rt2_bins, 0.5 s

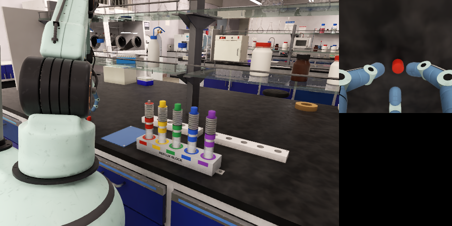R 362 457 873, -1 -1 -100, 56 83 -1, 35, tips 0 -26 146, 22 13 147, -23 13 146. Base. Camera -284 -436 1205, 79 53 -31, 56 -83 2

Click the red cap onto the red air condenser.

0 129 135 118 128 127 136 191 128 128 128 128 128 128 128 128 128 128 128 128
